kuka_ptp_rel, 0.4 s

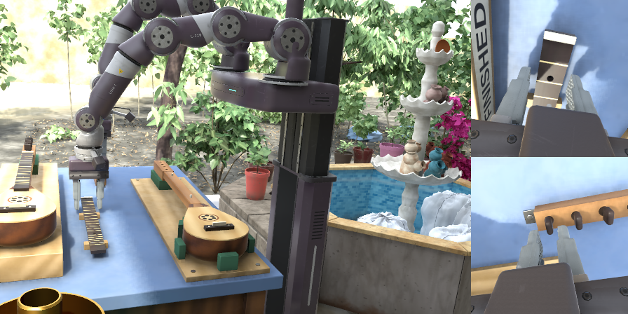R joints -1 53 31 76 0 19 3, 474 -186 87, 0 0 -100, -3 -100 0, 21. L joints -14 83 8 58 0 31 -77, 537 71 26, 0 0 -100, -100 3 0, 45. Torso joints 876. Base. Camera 663 1275 445, -39 -89 -22, -92 39 8

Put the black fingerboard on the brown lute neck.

L: PTP_REL {A1 0.02, A2 0.11, A3 -0.12, A4 -0.20, A5 -0.01, A6 0.29, A7 -0.02}
L: GRIP(0.0)
